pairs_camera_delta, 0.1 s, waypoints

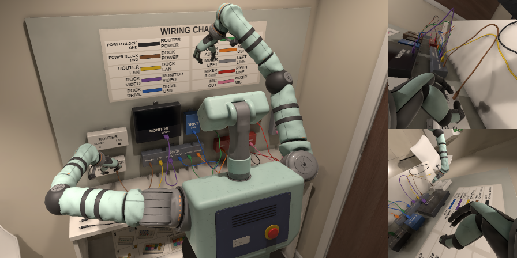R 50 -274 1125, 12 49 87, -98 19 3, 31, tips 13 17 105, 17 61 105, 4 61 105. L -376 196 1294, -23 61 76, -87 23 -44, 11, tips 16 -23 91, 15 -56 92, 5 -37 58. Base. Camera 921, 1 -88 -48

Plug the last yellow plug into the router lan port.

R: position x=+1 y=+0 z=+1 rotation rx=-0.3 ry=-0.4 rz=-0.1 grip=+1 thumb thumb_x=+0 thumb_y=-1 thumb_z=-1 index index_x=+0 index_y=+0 index_z=+0 | L: position x=-16 y=+14 z=-29 rotation rx=+2.2 ry=-9.0 rz=-3.8 grip=-1 thumb thumb_x=-1 thumb_y=+0 thumb_z=-1 index index_x=+0 index_y=+0 index_z=+0 middle middle_x=+0 middle_y=+0 middle_z=+4 | base forward=+0 left=+0 turn_left=+0.0
